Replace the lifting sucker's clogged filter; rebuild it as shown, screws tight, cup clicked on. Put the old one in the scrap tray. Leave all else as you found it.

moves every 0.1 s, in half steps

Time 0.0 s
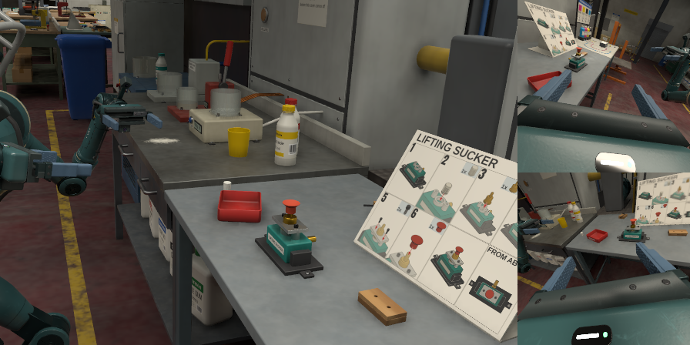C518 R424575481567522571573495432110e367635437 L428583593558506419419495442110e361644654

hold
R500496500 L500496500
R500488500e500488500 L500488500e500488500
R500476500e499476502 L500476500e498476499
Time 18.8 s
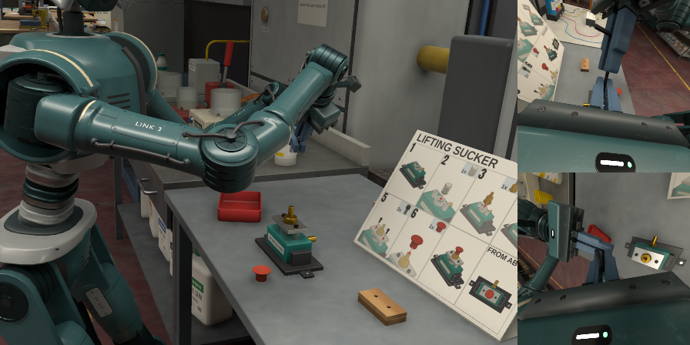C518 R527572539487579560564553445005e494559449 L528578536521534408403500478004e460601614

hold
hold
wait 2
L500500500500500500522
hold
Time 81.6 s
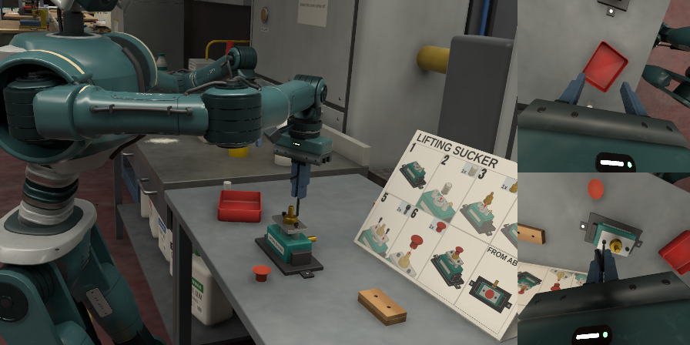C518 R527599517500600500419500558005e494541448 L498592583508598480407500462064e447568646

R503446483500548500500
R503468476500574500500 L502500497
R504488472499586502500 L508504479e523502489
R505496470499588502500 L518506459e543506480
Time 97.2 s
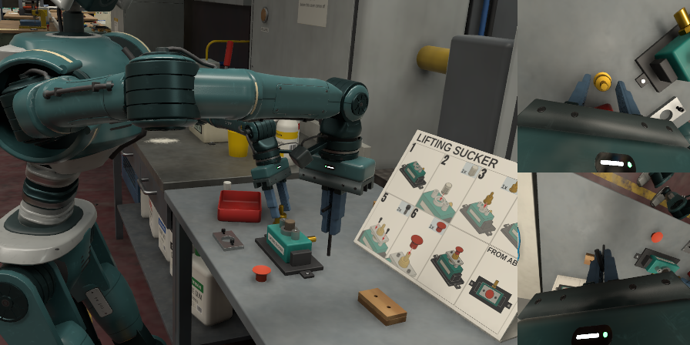C518 R536592457500600500418500557005e475528412 L522626564529594483448500414046e461578635

L501422484500500500492
L503428457
L505442428
L507458405
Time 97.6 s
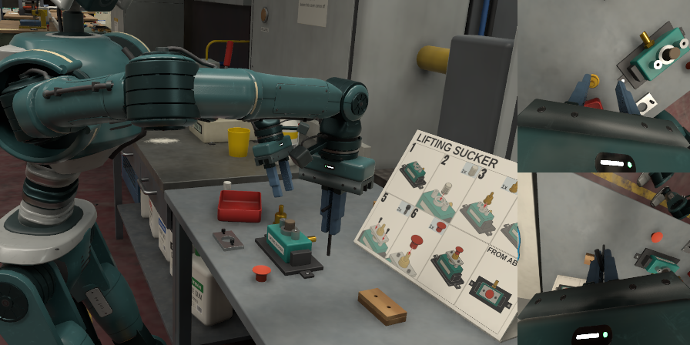C518 R536592457500600500418500557005e475528412 L523611556530594483448500414046e470575629

L507468394
L509470390
L509472395
L507476401
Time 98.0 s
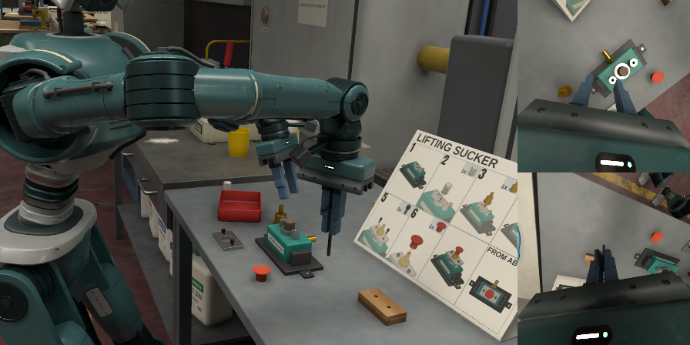C518 R536592457500600500418500557005e475528412 L524604532530594483449501414038e485576609

L505492428
L502516463
L501526491
L500514500497500501500
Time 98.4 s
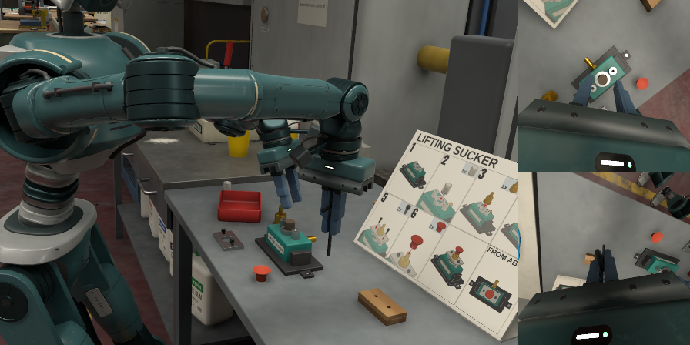C518 R536592457500600500418500557005e475528412 L525606522530594483449501414038e488577601

hold
hold
hold
hold
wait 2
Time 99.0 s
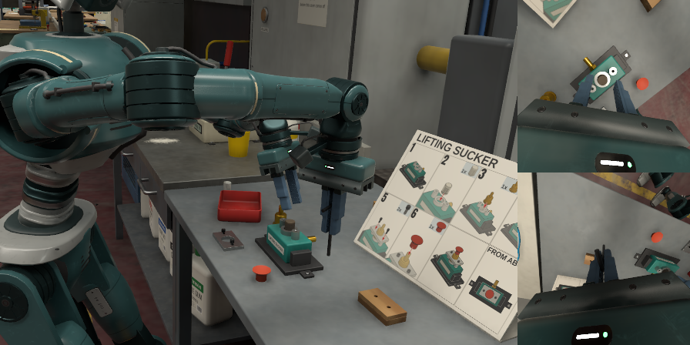C518 R536592457500600500418500557005e475528412 L525606522529594482449500414038e488578601

L500516500
L500532500
L497542501
L497546501
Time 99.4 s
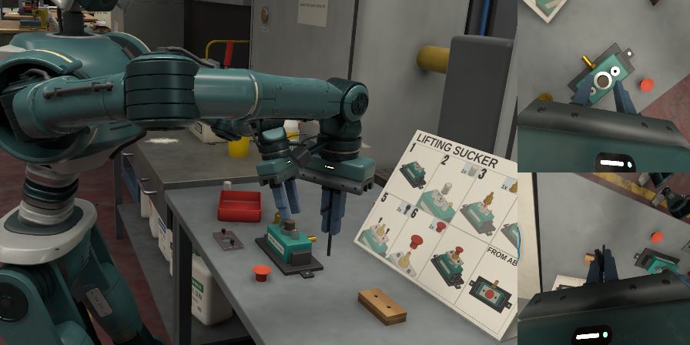C518 R536592457500600500418500557005e475528412 L525613522529594482449500414038e487580602

L500538500
L500526500
L500512500501500498500
hold
